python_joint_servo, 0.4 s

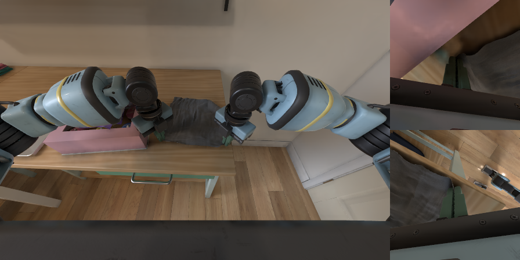R joints 109 33 -80 112 82 -96 -51, 455 -113 13, 1 1 -100, -78 -63 -2, 2. L joints 109 34 -80 108 83 -96 -62, 474 125 13, 0 -1 -100, 70 -71 0, 2. Torso joints 368. Base. Head 0 52. Camera 202 0 402, 62 0 -79, 0 -100 0
right.servo_j([1.898, 0.574, -1.397, 1.961, 1.440, -1.679, -0.886])
right.gripper.move(0.002)
left.servo_j([1.909, 0.588, -1.401, 1.893, 1.454, -1.674, -1.080])
left.gripper.move(0.002)
torso.move(0.368)
base.move(0.000, 0.000, 0.000)
head.move(0.000, 0.908)

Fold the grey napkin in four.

right.servo_j([1.917, 0.563, -1.373, 1.940, 1.480, -1.706, -0.836])
right.gripper.move(0.000)
left.servo_j([1.926, 0.576, -1.379, 1.877, 1.484, -1.699, -1.009])
left.gripper.move(0.000)
head.move(-0.001, 0.908)
